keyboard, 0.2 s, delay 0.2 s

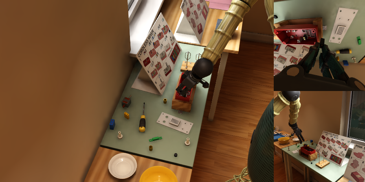R 188 1216 1103, -33 91 25, -60 1 -80, 11. Base. Camera 1393, -3 74 67, 100 4 0

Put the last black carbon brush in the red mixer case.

> d12 f18 w28 q7 x5
